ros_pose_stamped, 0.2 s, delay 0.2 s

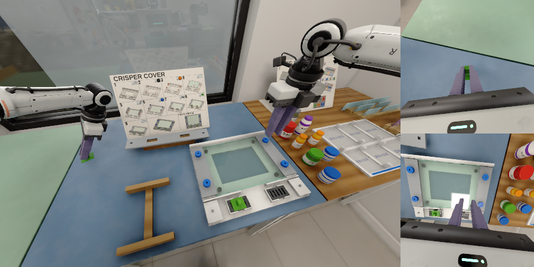R 481 -239 182, 0 -1 -100, 22 -98 1, 22. L 456 468 64, -35 47 -81, 79 61 1, 13. Base. Camera 151 2 496, 71 2 -71, 2 -100 0
right_pose: {position: {x: 0.4810, y: -0.2394, z: 0.1818}, orientation: {x: 0.994, y: 0.109, z: -0.002, w: 0.003}}
right_gripper: {position: 0.0218}
left_pose: {position: {x: 0.4563, y: 0.4682, z: 0.0637}, orientation: {x: -0.417, y: -0.856, z: -0.139, w: 0.274}}
left_gripper: {position: 0.0129}
base: {forward: 0.0000, left: 0.0000, turn_left: 0.000}

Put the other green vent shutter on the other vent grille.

right_pose: {position: {x: 0.4809, y: -0.2396, z: 0.1819}, orientation: {x: 0.994, y: 0.109, z: -0.002, w: 0.003}}
left_pose: {position: {x: 0.4442, y: 0.3959, z: 0.1024}, orientation: {x: -0.555, y: -0.773, z: -0.180, w: 0.250}}
left_gripper: {position: 0.0003}
base: {forward: 0.0000, left: 0.0001, turn_left: 0.000}
